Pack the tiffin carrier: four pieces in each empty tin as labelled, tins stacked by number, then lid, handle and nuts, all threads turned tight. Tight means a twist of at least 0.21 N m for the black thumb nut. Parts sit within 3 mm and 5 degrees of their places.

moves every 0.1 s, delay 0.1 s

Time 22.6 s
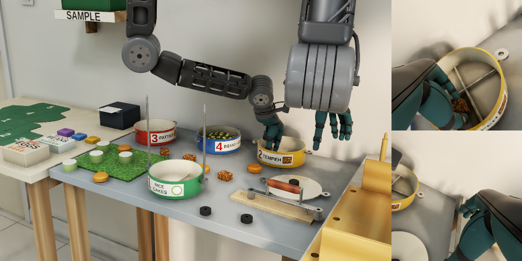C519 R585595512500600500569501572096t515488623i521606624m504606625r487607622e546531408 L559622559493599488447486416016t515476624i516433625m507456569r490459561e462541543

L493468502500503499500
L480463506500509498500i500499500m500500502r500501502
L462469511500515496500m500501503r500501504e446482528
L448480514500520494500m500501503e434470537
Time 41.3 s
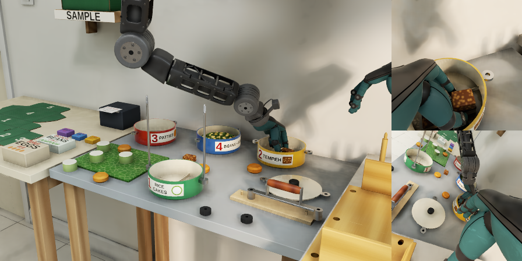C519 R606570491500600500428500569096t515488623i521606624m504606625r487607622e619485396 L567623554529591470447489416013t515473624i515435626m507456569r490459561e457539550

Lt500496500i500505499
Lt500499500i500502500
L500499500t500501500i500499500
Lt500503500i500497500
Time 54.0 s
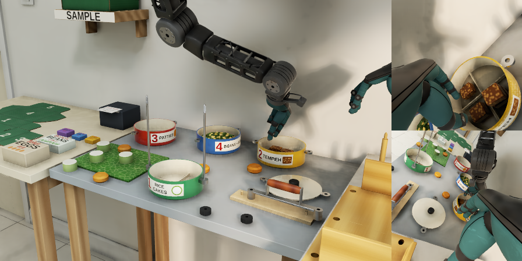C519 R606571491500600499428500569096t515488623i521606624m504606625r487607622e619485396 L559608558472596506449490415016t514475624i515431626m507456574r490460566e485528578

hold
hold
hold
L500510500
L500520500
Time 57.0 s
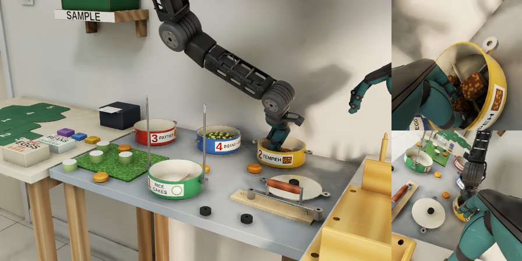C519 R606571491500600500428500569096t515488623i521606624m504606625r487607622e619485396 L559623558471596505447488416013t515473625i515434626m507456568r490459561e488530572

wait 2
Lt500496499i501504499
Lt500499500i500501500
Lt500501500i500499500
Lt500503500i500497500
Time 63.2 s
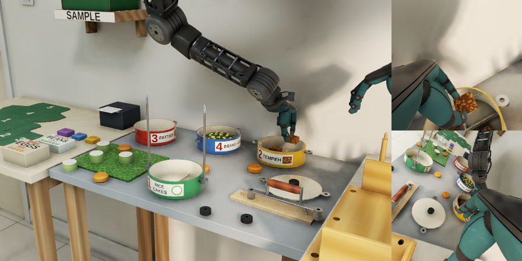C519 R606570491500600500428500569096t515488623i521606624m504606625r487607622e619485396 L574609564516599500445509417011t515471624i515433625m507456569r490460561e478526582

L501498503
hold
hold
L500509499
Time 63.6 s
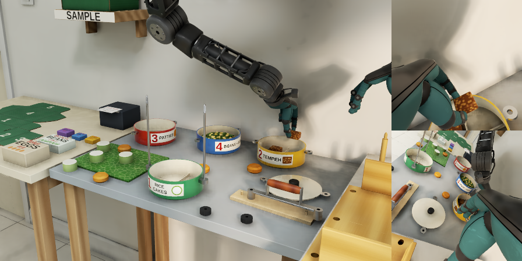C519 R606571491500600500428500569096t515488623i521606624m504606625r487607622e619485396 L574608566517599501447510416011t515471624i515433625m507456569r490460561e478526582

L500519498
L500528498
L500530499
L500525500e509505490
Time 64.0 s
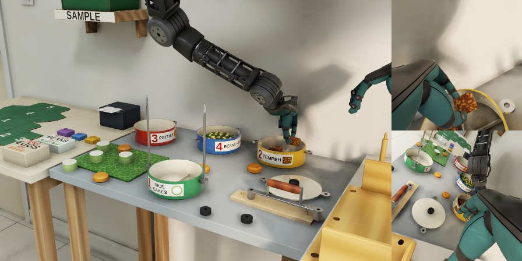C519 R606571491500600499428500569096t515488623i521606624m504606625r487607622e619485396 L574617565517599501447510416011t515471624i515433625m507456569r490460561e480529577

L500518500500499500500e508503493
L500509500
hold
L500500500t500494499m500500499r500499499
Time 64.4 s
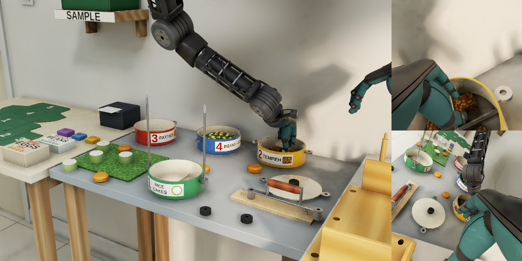C519 R606571491500600500428500569096t515488623i521606624m504606625r487607622e619485396 L574623565517599501447510416011t515471624i515433625m507456569r490460561e482530575

hold
Lt500496499i500505499
Lt500499500i500502500r500501501
Lt500501500i500499500m500500501
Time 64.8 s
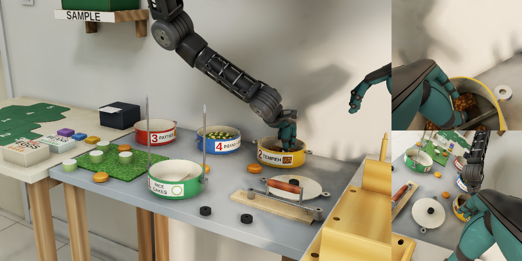C519 R606571491500600500428500569096t515488623i521606624m504606625r487607622e619485396 L574623565517599501447510416012t515471624i515433625m507456568r490459560e482530575

L500499500t500502500i500497500
hold
Li500499500
Lt500501500i500501500m500500502r500500501
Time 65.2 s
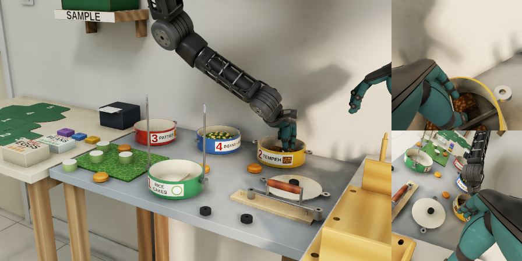C519 R606571491500600500428500569096t515488623i521606624m504606625r487607622e619485396 L574623565517599501447510416015t515474625i515430626m507456569r490460561e482530575

L500499500t500501500r500500503
L500496500m499500502r500500504
L500488500m499500502
L499480500m500500502
L495474500500500501500m500500502r500500501
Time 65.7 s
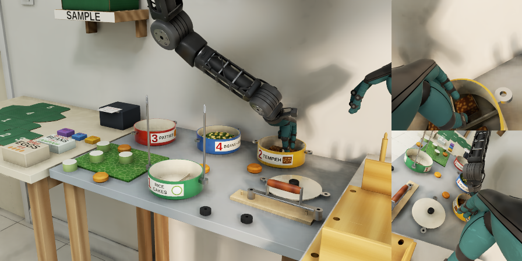C519 R606571491500600500428500569096t515488623i521606624m504606625r487607622e619485396 L574621565517599501447510416015t515474625i515431626m506456572r490460565e481529576

L489472499500500503500m500500502e488491515
L478479500500500507500e487491515
L471489501500500510500e486492513
L472496501500500508500t500501500
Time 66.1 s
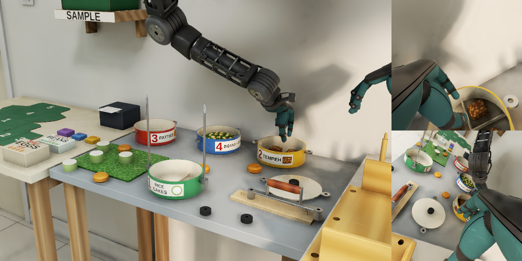C519 R606571491500600500428500569096t515488623i521606624m504606625r487607622e619485396 L569610565512599501447508416015t515474625i515431626m506457574r490460566e476526582

L480498501
L490499501
L497500501
hold
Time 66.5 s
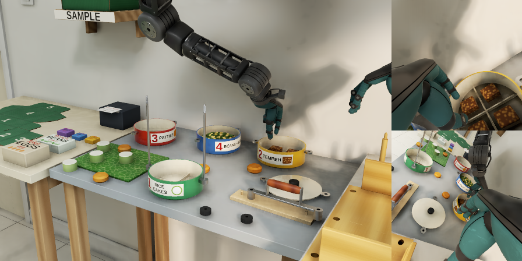C519 R606571491500600500428500569096t515488623i521606624m504606625r487607622e619485396 L560609566505600501447504416016t514475625i515431626m506457574r490460566e471524585

hold
R500499500 L500499500
R500494500e498497499 L500495500e500494500
R500486500e498489499 L500487500e500486500
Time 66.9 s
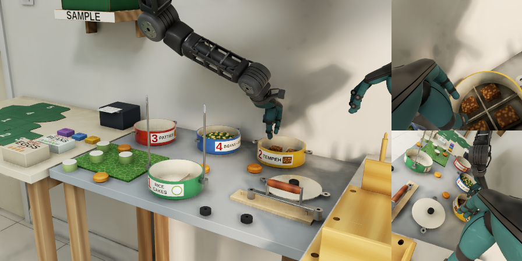C519 R606570491500600500428500569096t515488623i521606624m504606625r487607622e619485396 L560609566506600501447504416016t514475625i515431626m506457574r490460566e471524585

R500480500e499481500 L500480500e500479500
R500479500e500478500 L500478500e500478500
R500482500e500482500 L500481500e500481500
R500490500e500490500 L500490500e500489500
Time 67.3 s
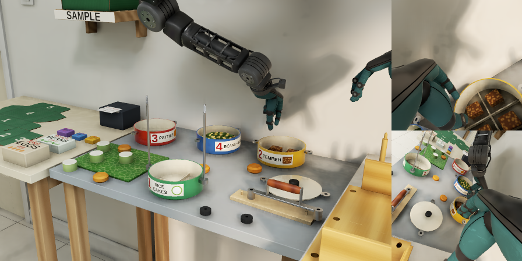C519 R606562491500600500428500569096t515488623i521606624m504606625r487607622e618478396 L560601566506600501447504416016t514475625i515431626m506457574r490460566e471517585

hold
L500500500
hold
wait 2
B499506505
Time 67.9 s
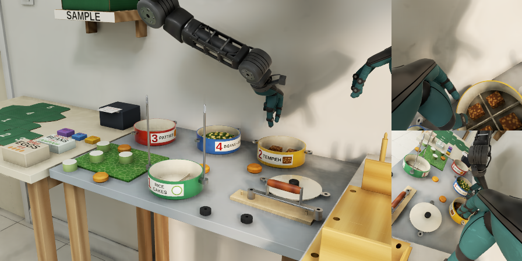C519 R606561491500600500428500569096t515488623i521606624m504606625r487607622e618475396 L560599566506600501447504416016t514475625i515431626m506457574r490460566e471514585

B496518517
B493534531
B491547542
B491555548
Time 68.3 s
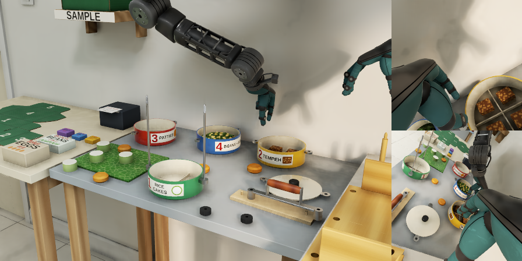C519 R601560498500600499425500566096t515488623i521606624m504606625r487607622e616475405 L552599571506600501450504413016t514475625i515431626m506457574r490460566e461514587

B492556549
B495550544
B498537533
B499521519
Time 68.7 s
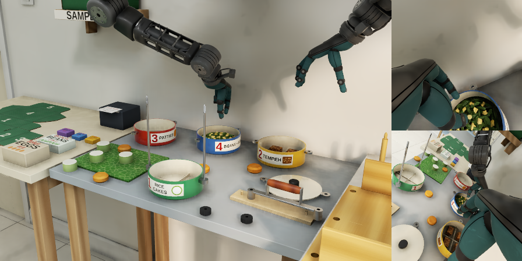C519 R578561524500600499417500555096t515488623i521606624m504606625r487607622e607475433 L519599590505600502463504407016t514475625i515431626m506457574r490460566e428514592

hold
hold
hold
hold
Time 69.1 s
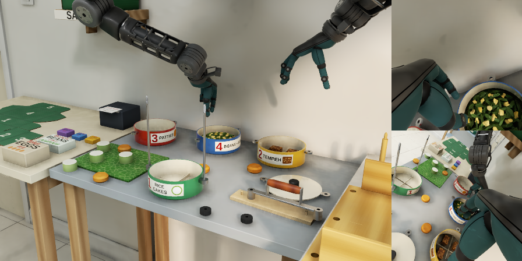C519 R573561530500600499415500552096t515488623i521606624m504606625r487607622e605475440 L512599593505600502466504406016t514475625i515431626m506457574r490460566e420514593

hold
hold
hold
L493501495500505500500t501511500i500489500
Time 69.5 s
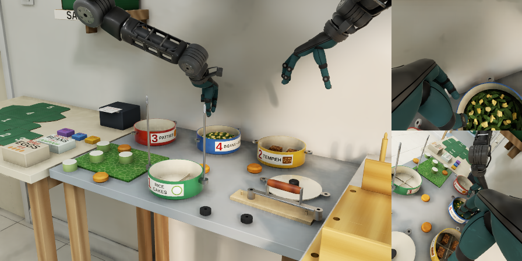C519 R573560530500600500415500552096t515488623i521606624m504606625r487607622e605475440 L512599593505600502466504406016t514475625i515431626m506457574r490460566e421514593

L485503489500511499500
L472510482500519498500
L463516477499525498500
L455519474499527498500e463482505
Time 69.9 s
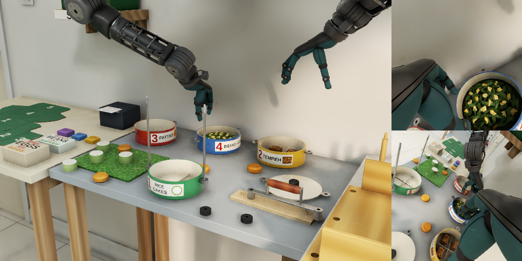C519 R573560530500600500415500552096t515488623i521606624m504606625r487607622e605475440 L505602588507600501448505415032t515486625i515420626m506456574r490460566e414512594

L453518474499527498500
L452515474498526498500
L450512473498526498500
L450508475498525498500e469479498
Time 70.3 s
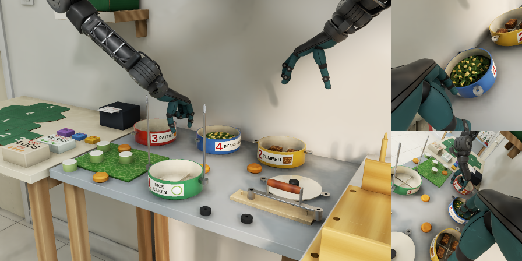C519 R573560530500600500415500552096t515488623i521606624m504606625r487607622e605475440 L482609575510599496417506444033t515486625i515420626m506456574r490460566e395503594

L449506476498525499500e471478498
L450503477498525499500e472479496
L449502476498524499500e473480493
L452500478498523499500e477481494
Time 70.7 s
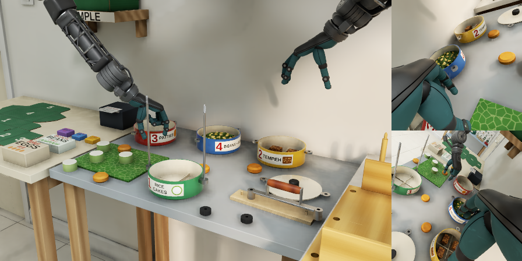C519 R573561530500600500415500552096t515488623i521606624m504606625r487607622e605475440 L464610566509599491404506473033t515486625i515420626m506456574r490460566e386496593

L456500482498522499500e486482500
L466502486498518500500e495488504
L477504491499513500500
L489504494
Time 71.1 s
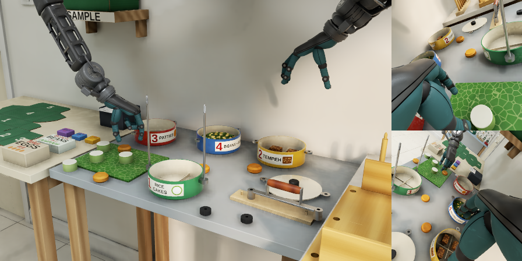C519 R573560530500600500415500552096t515488623i521606624m504606625r487607622e605475440 L447611559506599486400506500033t515486625i515420626m506456574r490460566e379489593

hold
hold
L501500500500501500500
hold
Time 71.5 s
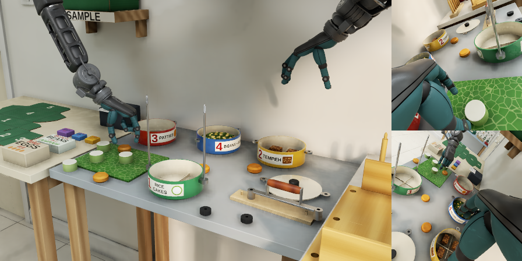C519 R573560530500600499415500552096t515488623i521606624m504606625r487607622e605475440 L444612558506599486400507503033t515486625i515420626m506456574r490460566e380488593

hold
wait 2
L501499500
L502499500
L501500500
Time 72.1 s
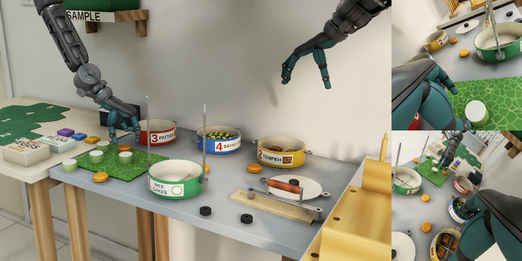C519 R573560530500600499415500552096t515488623i521606624m504606625r487607622e605475440 L445611558506599486400507504033t515486625i515420626m506456574r490460566e380488594

hold
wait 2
L500505494
L499512488
L499520487
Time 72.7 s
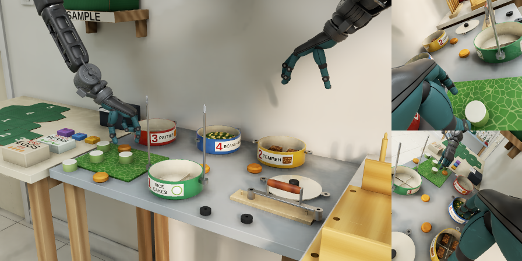C519 R573560530500600500415500552096t515488623i521606624m504606625r487607622e605475440 L445612558506599486400507504033t515486625i515420626m506456574r490460566e380489593

L499524492
L500521497
L500516500
L500508501
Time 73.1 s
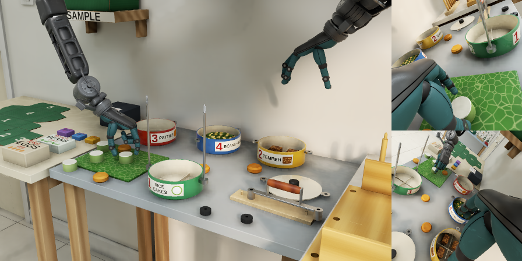C519 R573560530500600499415500552096t515488623i521606624m504606625r487607622e605475440 L445621554506599485400507504033t515486625i515420626m506456574r490460566e385496592

L500503500
hold
hold
hold
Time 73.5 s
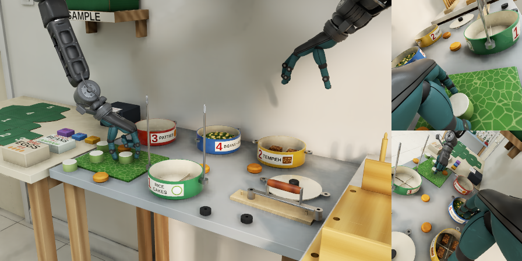C519 R573560530500600500415500552096t515488623i521606624m504606625r487607622e605475440 L445623554506599486400507504033t515486625i515420626m506456574r490460566e386498592

hold
L499500500
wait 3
Lt500494500i500505500
hold
Lt500494500i500505500
Lt500496500i500506500
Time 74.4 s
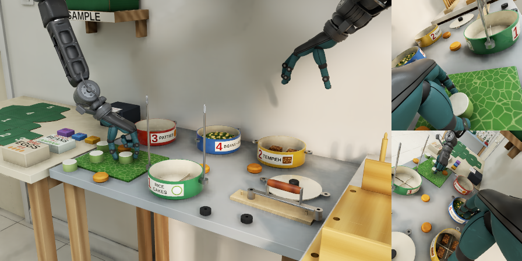C519 R573560530500600499415500552096t515488623i521606624m504606625r487607622e605475440 L444623554506599486400507504027t515482625i515424626m506456574r490460566e386498592

Lt500496500i500506500
Lt499499499i500503499
Lt500496499i501504499m500500498r500500498
Lm500500497r500500497
L499493500t500494499i500505499m500500497r500500497
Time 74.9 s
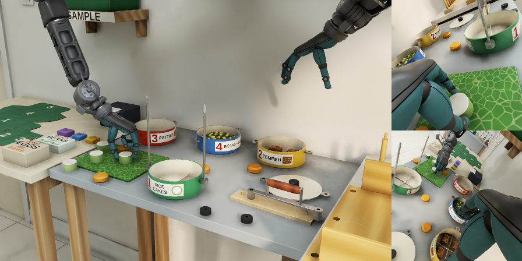C519 R573560530500600499415500552096t515488623i521606624m504606625r487607622e605475440 L444623554506599486400507504023t515480624i515427625m506456574r490460565e386498592

L499480499m500500497r500500497
L499466493500498500500
L500455483500497499500
L500456468499496499500
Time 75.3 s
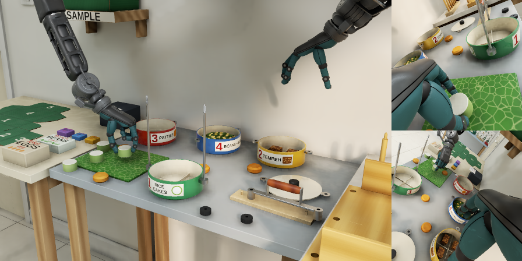C519 R573560530500600500415500552096t515488623i521606624m504606625r487607622e605475440 L444616553506599486400507503022t515479624i515428625m506456570r490460561e381493591

L502465455500495500500
L506477445500494500500e498509490
L509488440500494500500
L513496440500494500500
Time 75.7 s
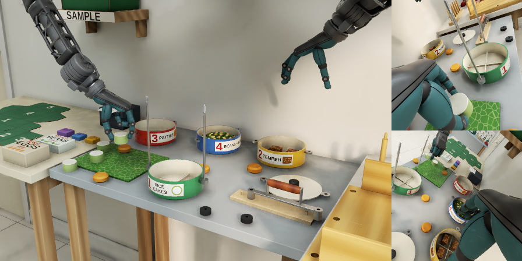C519 R573561530500600499415500552096t515488623i521606624m504606625r487607622e605475440 L445600536507599486400507496021t515479624i515428625m506456569r490460561e374489587

L517502440500493500500
L525506444500492500500
L533509449500492500500e526545468
L542510459500493500500e531542469
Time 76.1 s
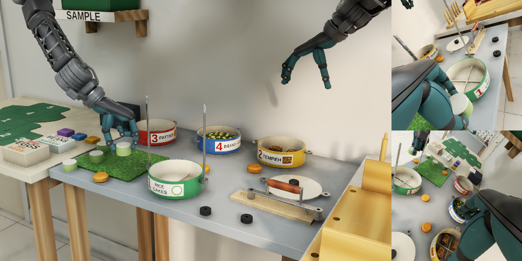C519 R573560530500600499415500552096t515488623i521606624m504606625r487607622e605475440 L452600511509599487401507486021t515479624i515428625m506456569r490460561e380504577

L551510471500493500500e534536471
L556508486500494500500e534529478
L556507500e533522489
L548507510t501496500m500500499r500499499e528515498
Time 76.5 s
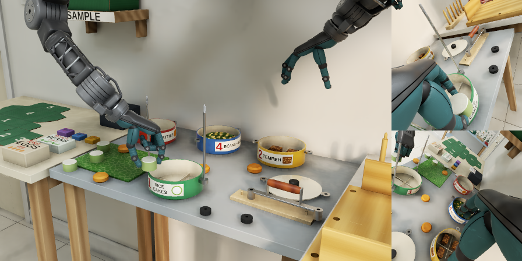C519 R573560530500600499415500552096t515488623i521606624m504606625r487607622e605475440 L472604498510599487403507476021t515478624i515428625m506456569r490460561e394519565

L535507513e521509502
L519506509e513504502
L507503505
hold
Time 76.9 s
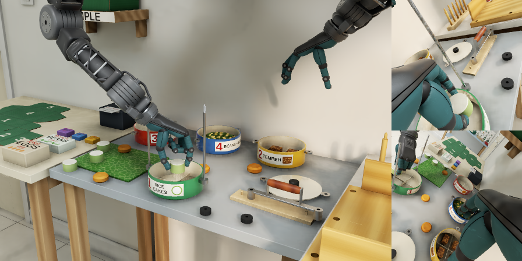C519 R573560530500600499415500552096t515488623i521606624m504606625r487607622e605475440 L488607502510599488403507475020t515478624i515428625m506456569r490459560e403524565

hold
L500500500
L500505500
L500514499
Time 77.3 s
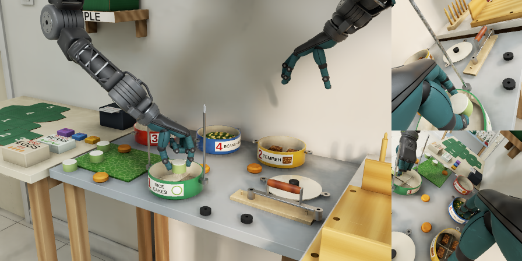C519 R573560530500600499415500552096t515488623i521606624m504606625r487607622e605475440 L488608503510599488403507475020t516478624i515429625m506456568r490459560e403524565

L500523499500499500500
L500529499
L500528500e511506492
L500522500
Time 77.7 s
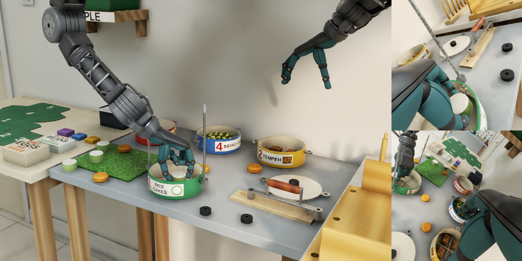C519 R573560530500600499415500552096t515488623i521606624m504606625r487607622e605475440 L488618502510599488404507474020t516478624i515429625m506456568r490459560e405526562

L500514501
L500506500
hold
hold
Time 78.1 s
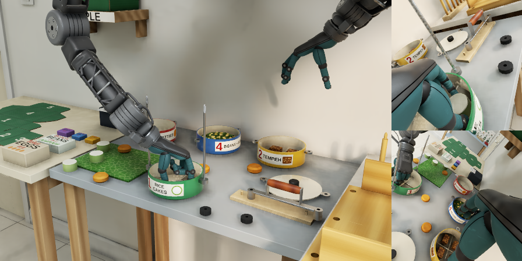C519 R573560530500600499415500552096t515488623i521606624m504606625r487607622e605475440 L488623502510599488404507475020t516478624i515429625m506456568r490459560e408527560

hold
Lt500498500i500502500
Lt500501500i500500501
Lt500502500i500498500
Lt500503500i500497500
hold
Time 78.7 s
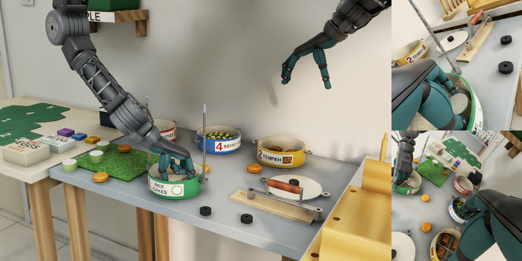C519 R573560530500600499415500552096t515488623i521606624m504606625r487607622e605475440 L488623502510599488404507475022t515479624i515427626m506456568r490459560e408527560

Li500499500
Lt500502500i500499500m500500503r500501503
Lm500500504r500501504
L500499500m500500504r500501504
L500498500m500500503r500500503
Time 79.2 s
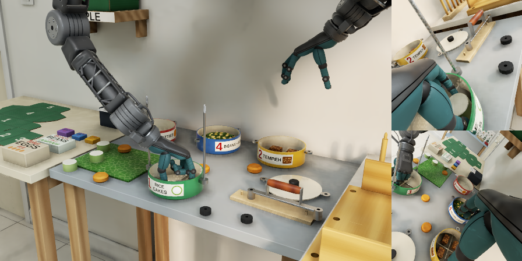C519 R573560530500600499415500552096t515488623i521606624m504606625r487607622e605475440 L488623502510599488404507475026t515482624i515425625m506457572r490460563e408527560

L500490500
L499478500
L490471499
L475471497e476488512
